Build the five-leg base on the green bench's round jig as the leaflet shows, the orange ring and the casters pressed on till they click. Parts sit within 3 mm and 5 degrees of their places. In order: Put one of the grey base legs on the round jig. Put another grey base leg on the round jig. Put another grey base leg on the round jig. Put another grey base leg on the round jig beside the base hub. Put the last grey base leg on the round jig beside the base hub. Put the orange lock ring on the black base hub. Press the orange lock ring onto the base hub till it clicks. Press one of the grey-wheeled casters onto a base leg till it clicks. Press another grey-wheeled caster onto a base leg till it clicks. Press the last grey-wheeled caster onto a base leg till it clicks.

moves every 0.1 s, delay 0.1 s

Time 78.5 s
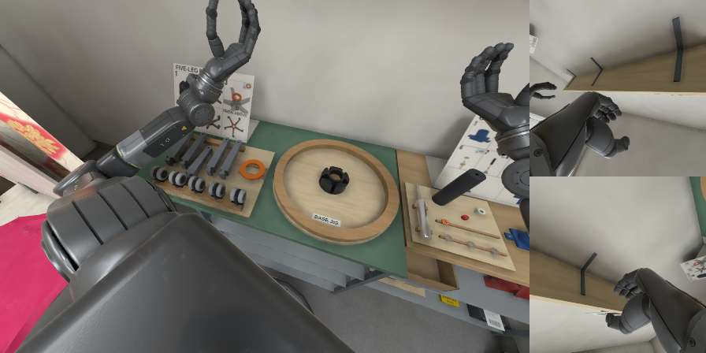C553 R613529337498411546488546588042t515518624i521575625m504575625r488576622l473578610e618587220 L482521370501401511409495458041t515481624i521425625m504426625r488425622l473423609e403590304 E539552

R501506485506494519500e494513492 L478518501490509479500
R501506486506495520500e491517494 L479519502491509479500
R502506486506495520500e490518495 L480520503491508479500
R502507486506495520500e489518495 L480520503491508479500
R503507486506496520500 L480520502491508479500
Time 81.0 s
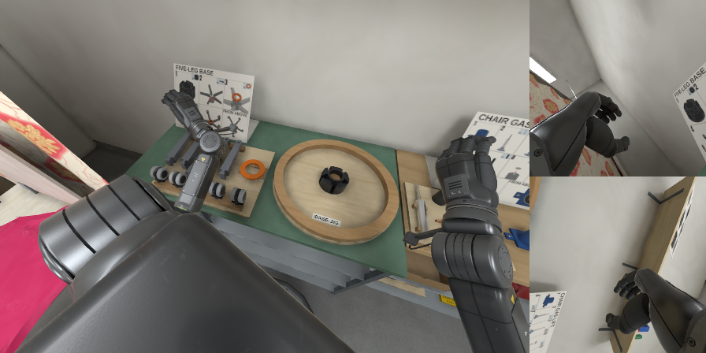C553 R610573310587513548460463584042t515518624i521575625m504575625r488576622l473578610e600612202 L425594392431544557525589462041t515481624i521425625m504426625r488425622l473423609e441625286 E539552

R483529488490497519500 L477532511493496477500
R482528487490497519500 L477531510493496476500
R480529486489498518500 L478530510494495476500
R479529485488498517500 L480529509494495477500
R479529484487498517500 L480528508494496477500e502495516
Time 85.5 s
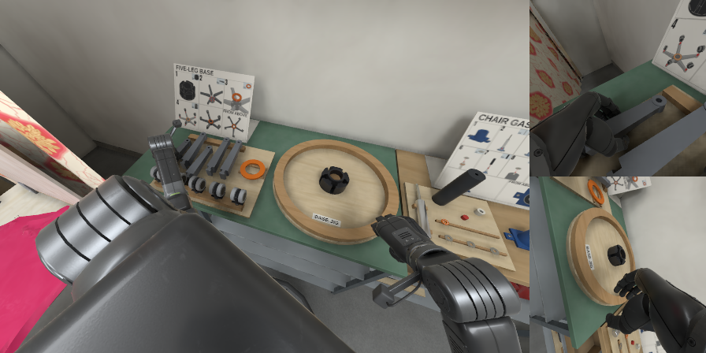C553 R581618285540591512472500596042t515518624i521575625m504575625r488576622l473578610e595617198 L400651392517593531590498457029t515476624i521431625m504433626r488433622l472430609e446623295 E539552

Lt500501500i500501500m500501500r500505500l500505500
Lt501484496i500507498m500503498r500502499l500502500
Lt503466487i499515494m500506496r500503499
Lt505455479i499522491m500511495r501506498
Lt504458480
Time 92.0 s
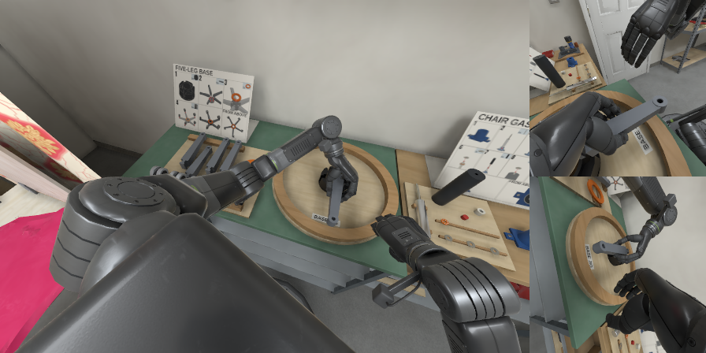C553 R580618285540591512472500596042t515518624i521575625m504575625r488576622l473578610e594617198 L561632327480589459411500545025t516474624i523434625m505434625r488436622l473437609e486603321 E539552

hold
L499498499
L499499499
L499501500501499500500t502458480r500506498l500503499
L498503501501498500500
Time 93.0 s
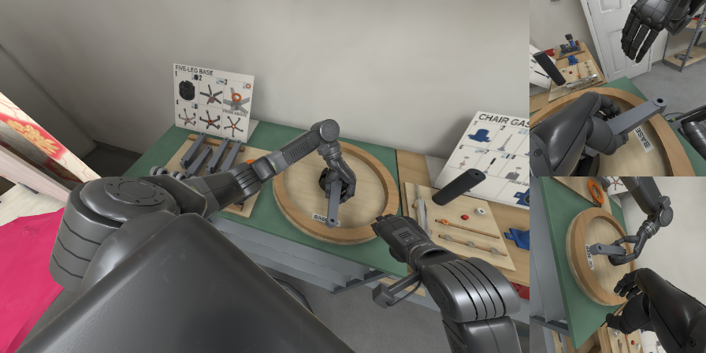C553 R580618285540591512472500596042t515518624i521575625m504575625r488576622l473578610e594617198 L561635328481589459410500543025t516474624i523434625m505434625r488436622l473438609e485604321 E539552

L499504499
L499504500
L500504500
L500503500
L500504499
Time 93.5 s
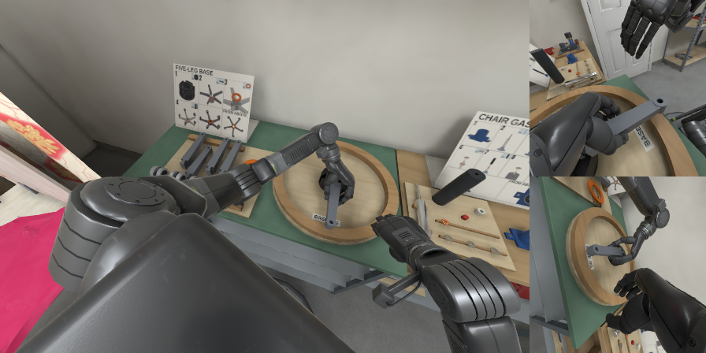C553 R580618285540591512472500596042t515518624i521575625m504575625r488576622l473578610e594617198 L561638328481589460410500543025t516474624i523434625m505434625r488436622l473437609e485605320 E539552

L499505499
L499505499l502503500
L499504500
L499504500
L499505499
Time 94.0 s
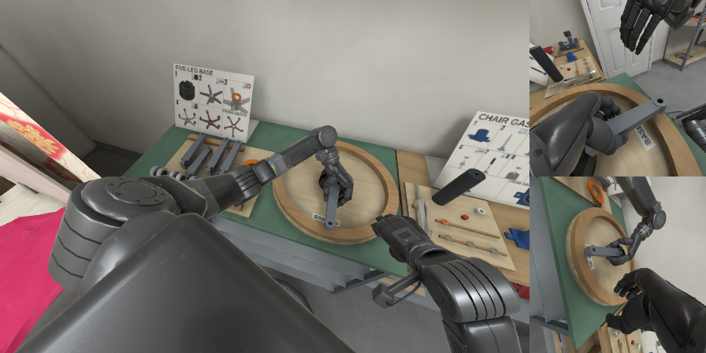C553 R580618285540591512472500596042t515518624i521575625m504575625r488576622l473578610e594617198 L560640328481589460410500543025t516474624i523434625m505434625r488435622l474437610e485605320 E539552

L500505499
L500505499
L499504500
L499504499
L499505499
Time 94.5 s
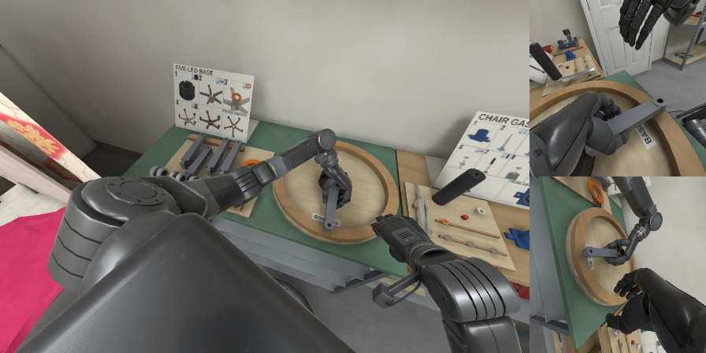C553 R580618285540591512472500596042t515518624i521575625m504575625r488576622l473578610e594617198 L560644328481589459410500543025t516474624i523434625m505434625r488435622l474437610e485606319 E539552

L499505499
L499505500
L500503499
hold
hold
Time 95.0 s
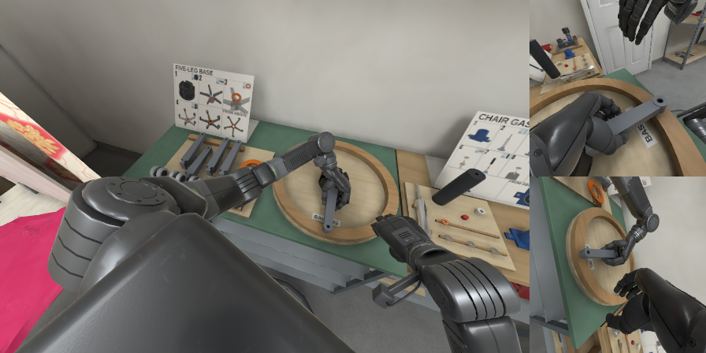C553 R580618285540591512472500596042t515518624i521575625m504575625r488576622l473578610e594617198 L561646328481589459410500543025t516474624i523434625m505434625r488436622l474437610e485606319 E539552

Lt503458480i497525490l500503499
L499499500
Lt502469489i498518494m500509497r500504499l500502499
L499500500t500491498i501505499m500503499r500501500l501500500
Lt500501500i502500500m500499500r500499500l501499500
L498501500t500501500i501498500r500498500l501498500
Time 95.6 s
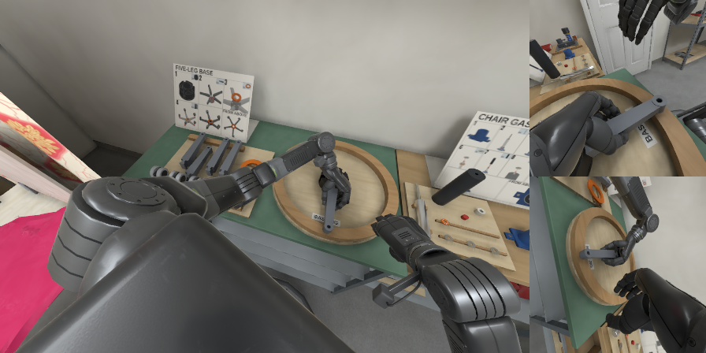C553 R580618285540591512472500596042t515518624i521575625m504575625r488576622l473578610e594617198 L561646328481589459410500543027t516475624i521433625m505434626r488435622l473437609e485606319 E539552

Lt500501500i501498500m500498500r500498500l500497500
Lt500501500i501498500m500498500r500497500l500497500
L500499499t500506500i501494500m500494500r500493500l500492500
L500497499t499510500i500488500m500489500r500488500l500487500
L500492499i499490500r500489500l500486500
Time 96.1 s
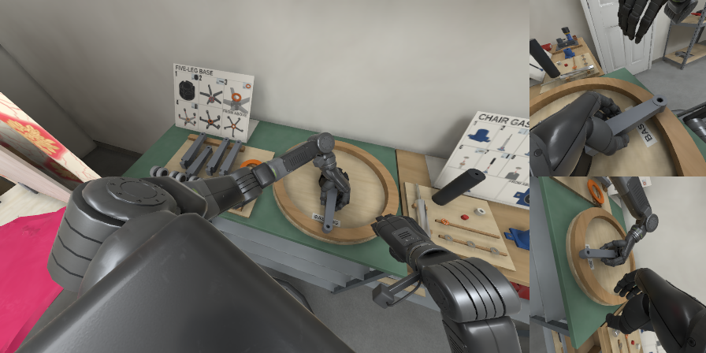C553 R580618285540591512472500596042t515518624i521575625m504575625r488576622l473578610e594617198 L560646328481589459410500543041t516481624i523425626m505427626r488427622l473428610e485606319 E539552

L499477500i498495500m499494500l500490500
L497462501t500501500
L489454504502500499500i499501500
L477458508503500498500
L462473514506499497500
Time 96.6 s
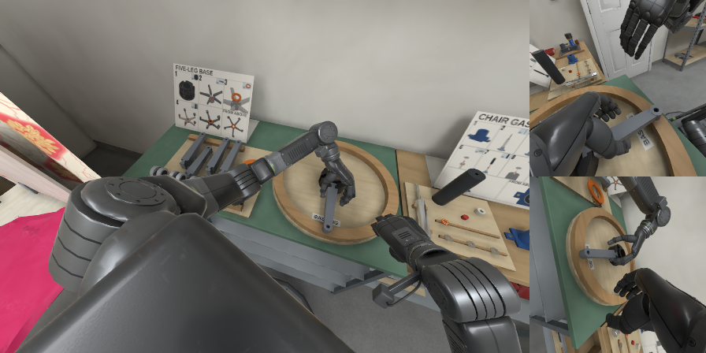C553 R580618285540591512472500596042t515518624i521575625m504575625r488576622l473578610e594617198 L558632329482590461410500543051t515486624i521420626m504421626r488420622l473418610e481604322 E539552

L450488519507499497500l499500500
L444497521508499496500
L443500522508499496500
L444502521509499496500
L445502521509499497500t500496500i500504500m500504500r500503500l500502500
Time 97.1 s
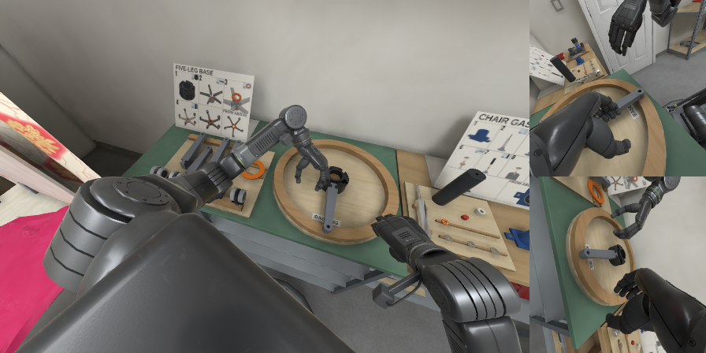C553 R580618285540591512472500596042t515518624i521575625m504575625r488576622l473578610e594617198 L533627340489596474409501541050t515486624i521421626m504421626r488420622l472418610e455606323 E539552

L446502521509499497500t500495500i500505500m500506500r500505500l500503500
L445502521509499496500t500495500i500505500r500505500l500504500
L445502521508499496500t500494499m500502499l500504500
L445502521508498497500t501485497i500508498m500504498
L446502521509498497500t499500500i500501500m500500499e460490484
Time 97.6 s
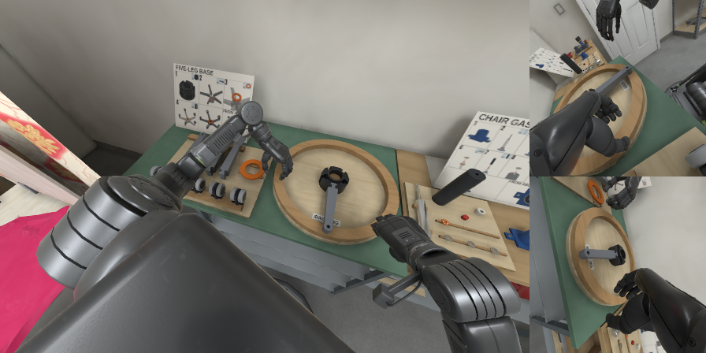C553 R580618285540591512472500596042t515518624i521575625m504575625r488576622l473578610e594617198 L504629351496599489408501539038t515479624i521426626m504427625r488425622l472423610e430602318 E539552

L447502521509499497500t500504501i500499500m500499501e463491482
L446502521509499497500m500498501e466490482
L446502521509499497500e469490482
L446502521509499497500t500501500e474492482
L447502521509499497500
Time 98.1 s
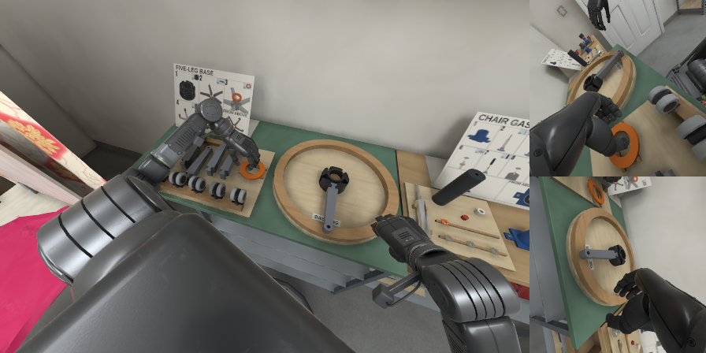C553 R581618285540591512472500596042t515518624i521575625m504575625r488576622l473578610e595617198 L474630364504600507407501536039t515480624i521427625m504426625r488425622l472424610e413598309 E539552

L446502521509499498500
L446502521509498498500
L446503521509498497500
L447504521509499497500
L447505521509499498500
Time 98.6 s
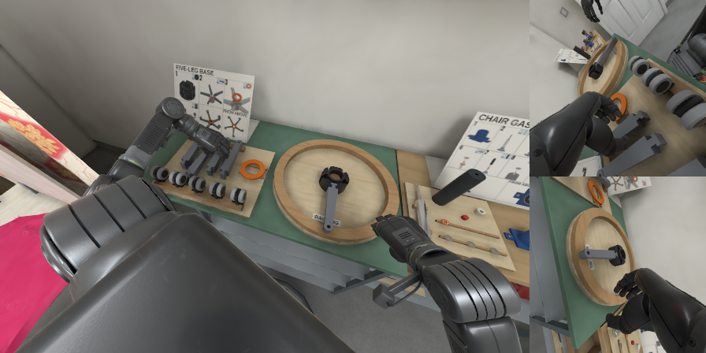C553 R581618285540591512472500596042t515518624i521575625m504575625r488576622l473578610e595617198 L449632374509597522406501534039t515480624i521427625m504426625r488425622l472424610e407595302 E539552

L447506522510498498500
L448507521510498498500
L450508520509499498500
L458509518507499498500
L469508514505499499500
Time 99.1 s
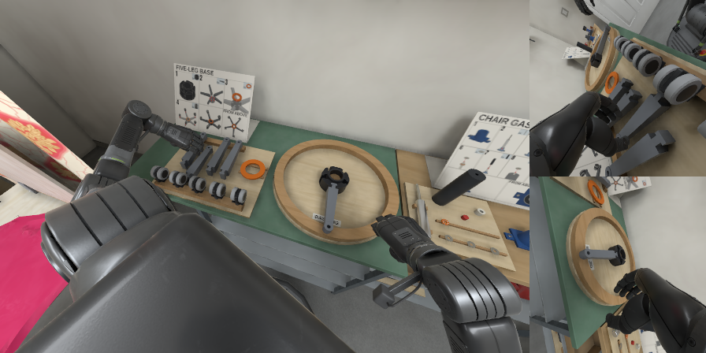C553 R581618285540591512472500596042t515518624i521575625m504575625r488576622l473578610e595617198 L422635385514592537405501532039t515480624i521427625m504426625r488425622l472424610e405591305 E539552

L484504507
hold
hold
hold
L502501500
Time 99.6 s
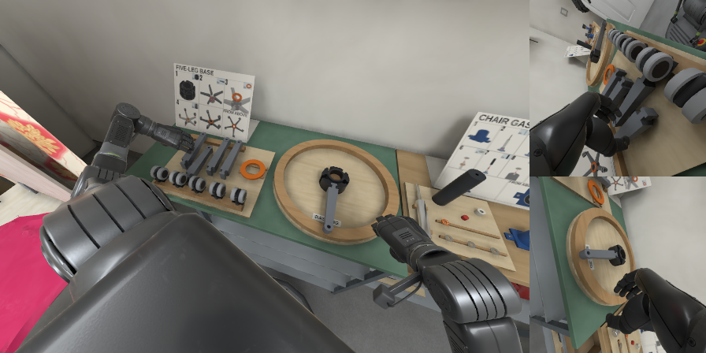C553 R581618285540591512472500596042t515518624i521575625m504575625r488576622l473578610e595617197 L416637388514590540405500532039t515480624i521427625m504426625r488425622l472424610e406590306 E539552

L503511501
L504521501
L504527500
L502527499
L501521499500500501500
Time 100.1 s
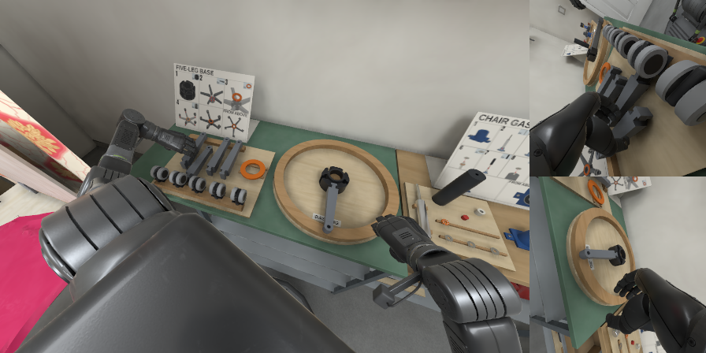C553 R581618285540591512472500596042t515518624i521575625m504575625r488576622l473578610e595617197 L417646388514591540405500532039t515480624i521427625m504426625r488425622l472424610e409593308 E539552

L501514500
hold
L502502500
hold
Lt500494500i500505500m500505500r500506500l501504500
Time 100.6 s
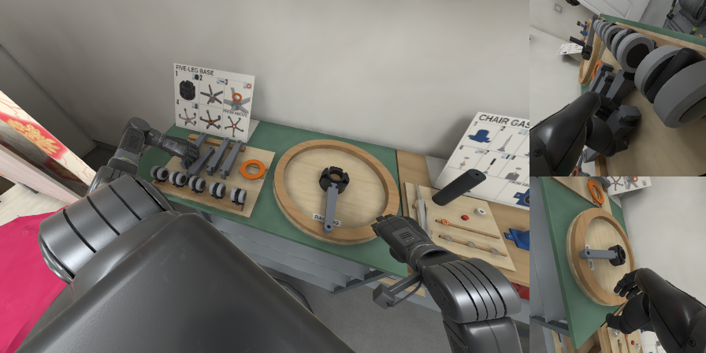C553 R581618285540591512472500596042t515518624i521575625m504575625r488576622l473578610e595617197 L417652388513591540405500532039t515480624i521427625m504427625r488425622l472424610e410593309 E539552

Lt500489500i500511500m500511500r500512500l501510500
Lt500488500i500512500m500512500r500513500l500511500
Lt500493498i500503499m500500499r500503500l500504500
Lt502473491i500509496m500502497r500499499
Lt505457481i499517493m501506496r500498499
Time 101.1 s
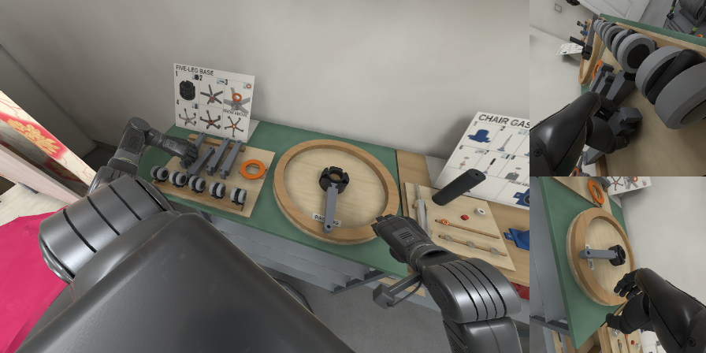C553 R581618285540591512472500596042t515518624i521575625m504575625r488576622l473578610e595617197 L416652388513591540405500532030t516476625i521431625m504431625r488433622l472433610e410593309 E539552

Lt505457479i499522492m501510496r500505498
Lt504458480i499526491m501514495r500508498l500501500
Lt504460481i500527491m500515495l500502500
Lt503460481
Lt503459480r501507498
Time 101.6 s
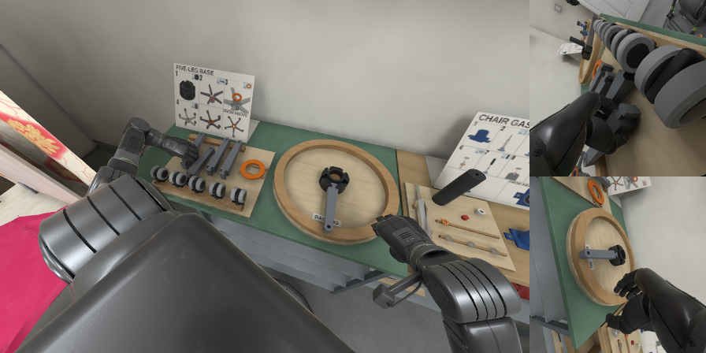C553 R581618285540591512472500596042t515518624i521575625m504575625r488576622l473578610e595617197 L417651388513591540405500532028t517473624i522430625m503431625r487433622l472434610e410593309 E539552

L500496500
L500481500
L501463500
L502449499
L502443499
L505443498500499500500e487485497
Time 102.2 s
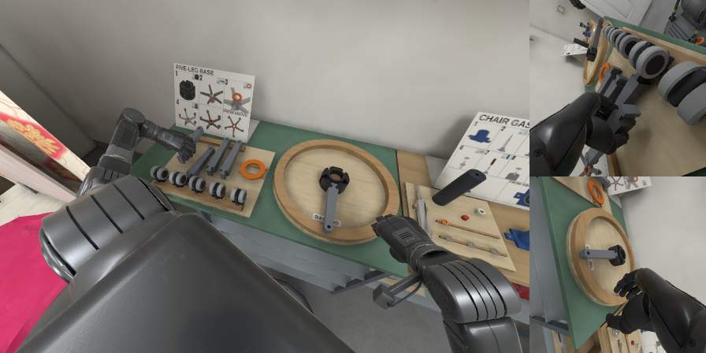C553 R581618285540591512472500596042t515518624i521575625m504575625r488576622l473578610e595617197 L417637388513591540405499531028t517473624i522430625m503431625r488433622l472434610e405590306 E539552

L512447498500496500500e489489495
L528464494500490500500
L543480490500484499500t501459480m501513495
L551492487500481499500
L552496487500481499500
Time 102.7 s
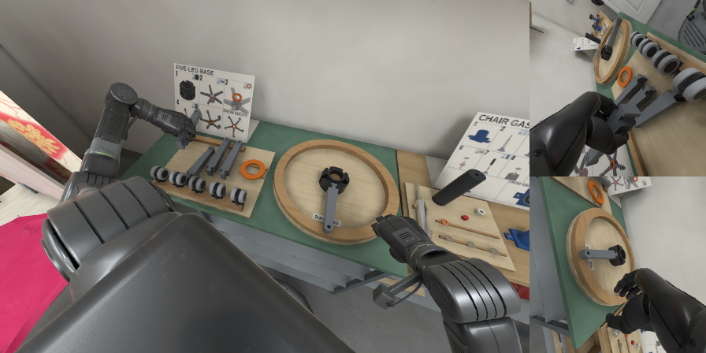C553 R581618285540591512472500596042t515518624i521575625m504575625r488576622l473578610e595617197 L429618385506591541401499515028t517473624i522430625m504431625r488433622l472434610e403594298 E539552

L553499488500481500500
L553500488500480500500
L553500488501480499500
L553500488501481499500
L553500488500481499500
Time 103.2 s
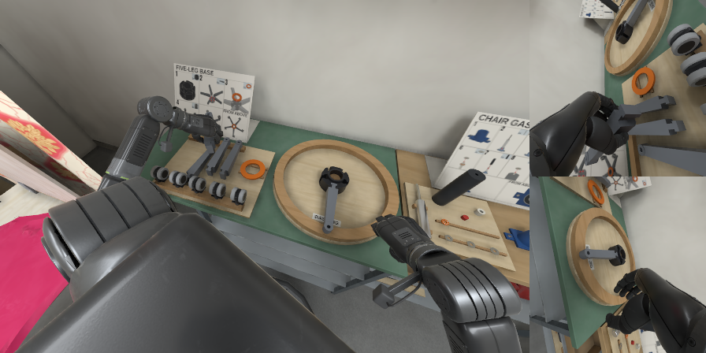C553 R581618285540591512472500596042t515518624i521575625m504575625r488576622l473578610e595617198 L454619379491591541402499481028t517473624i523430625m504431625r488433622l472434610e408602293 E539552

L553500489500481499500e520515508
L552500489500481500500e527517512
L553501489500480500500e533518516
L552500489501480500500e539518518
L552500489501480500500e546519518
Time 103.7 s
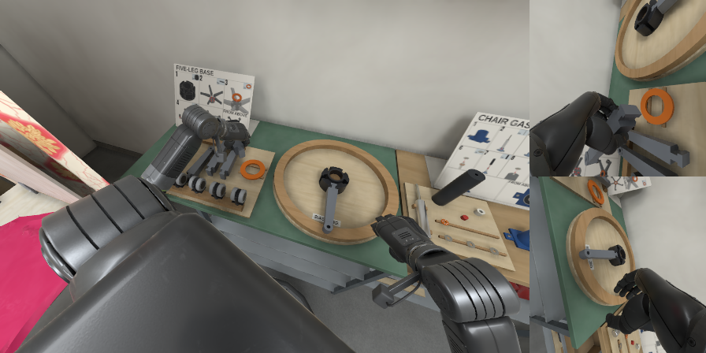C553 R581618285540591512472500596042t515518624i521575625m504575625r488576622l473578610e595617198 L480620374478591535414499448028t517473624i523430625m504431625r488433622l472434610e422610300 E539552

L551499489501480500500e553518517
L552500489500480500500
L552500488500481500500
L552500489500481500500
L551500489501481500500
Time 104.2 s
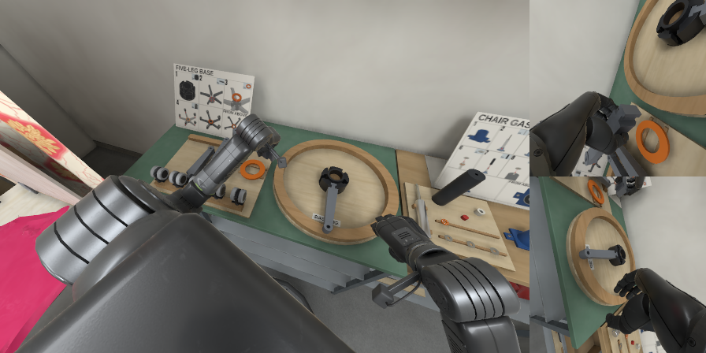C553 R580618285540591512472500596042t515518624i521575625m504575625r488576622l473578610e594617198 L506620368467591525437499422028t517473624i523430625m504431625r488433622l472434610e452618307 E539552

L551500489501481500500
L551500488500481500500
L551500488500480500500
L551502489501480500500
L549505489501481500500t500458480r501508498
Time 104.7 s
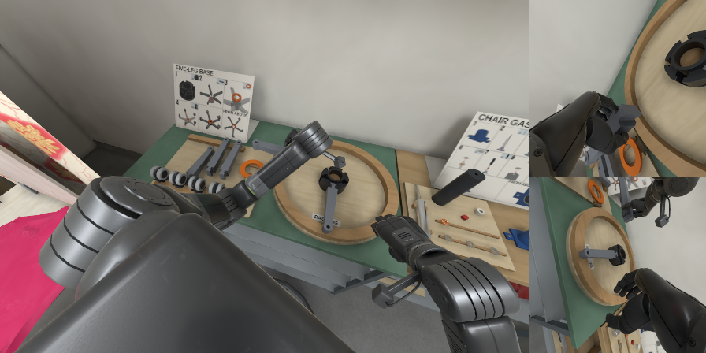C553 R580618285540591512472500596042t515518624i521575625m504575625r488576622l473578610e594617198 L531621362461591513468499405028t517473624i523430625m504431625r488433622l472434610e483615307 E539552

L546513490500481500500
L541520491500482500500e541484494
L527527494500488500500e522489499
L511527497500494500500e504496503
L501518499e497500502
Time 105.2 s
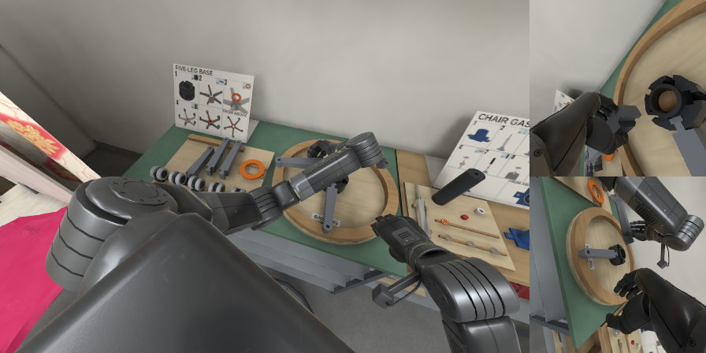C553 R580618285540591512472500596042t515518624i521575625m504575625r488576622l473578610e593617198 L550631358458591501496499400028t516473624i523431625m504431625r488432622l472434610e499609305 E539552

L499506500e497500502
hold
hold
hold
hold
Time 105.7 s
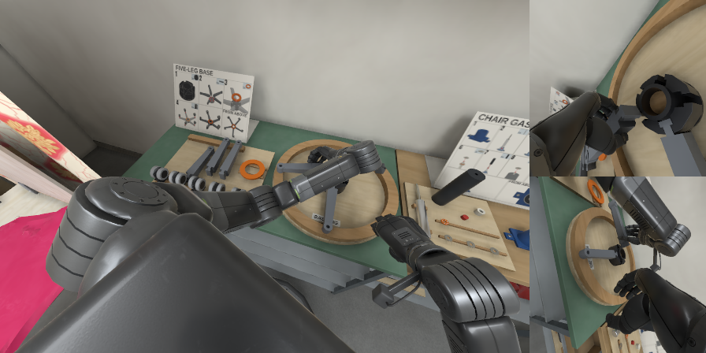C553 R580618285540591512472500596042t515518624i521575625m504575625r488576622l473578610e594617198 L551634358458591501497499400028t516473624i523431625m504431625r488432622l472434610e499609306 E539552

L498499500
L497499500
hold
hold
hold
L499500499501500501500
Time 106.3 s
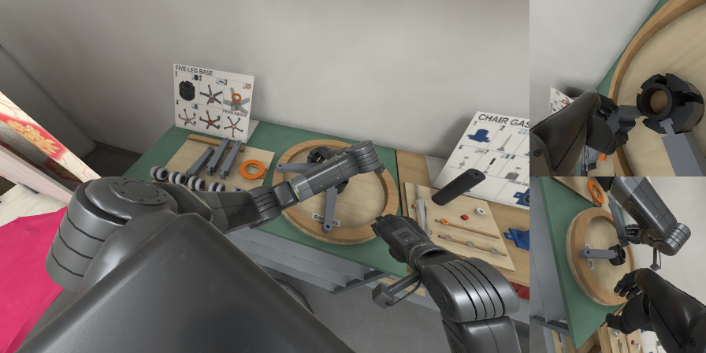C553 R580618285540591512472500596042t515518624i521575625m504575625r488576622l473578610e594617198 L550634358458591501496499400028t516473624i523431625m504431625r488432622l472434610e498610306 E539552

L498501499501501503500
L497503499500501504500
L498504499
L499504499
L499504499
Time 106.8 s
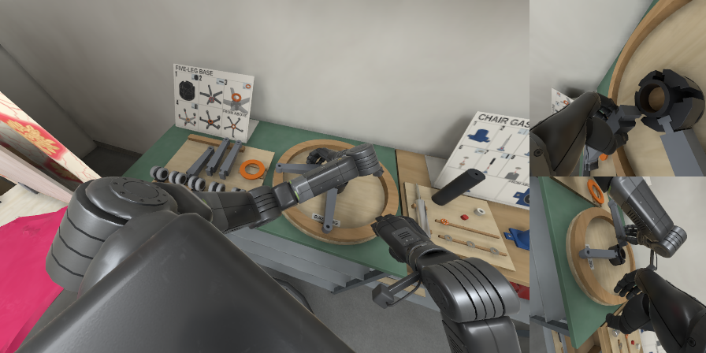C553 R580618285540591512472500596042t515518624i521575625m504575625r488576622l473578610e594617198 L550636357455589502496499400028t516473624i523431625m504431625r488432622l472434610e498610305 E539552

L499504500
L499504500
L499504500
L499504499t502458480i497526490r501509497
L500503499
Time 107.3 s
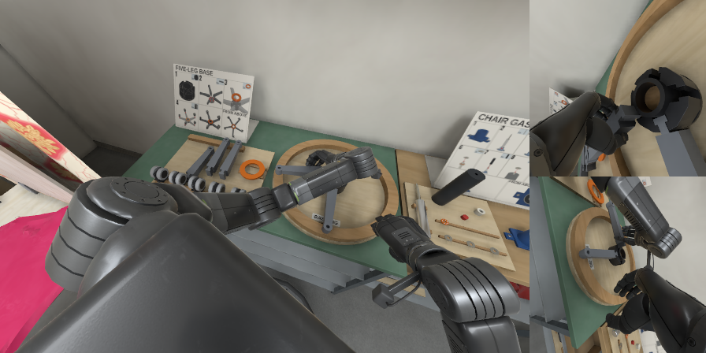C553 R580618285540591512472500596042t515518624i521575625m504575625r488576622l473578610e594617198 L550639357455589501496499400028t516473624i522431625m504431625r488432622l472434610e498611305 E539552

L500503500
L499504500
L499505500i501525491r500508497
L499505500
L499505500
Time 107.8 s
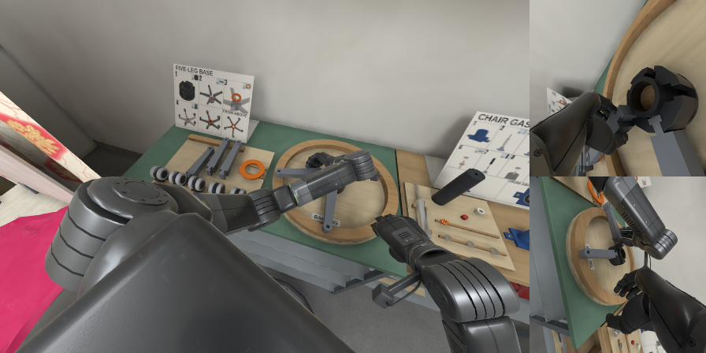C553 R580618285540591512472500596042t515518624i521575625m504575625r488576622l473578610e594617198 L550642357455589502496499400028t515473624i519431625m504431625r488433622l472434610e498611304 E539552

L499505500
L499505500
L498505500
L498505500
L498505500
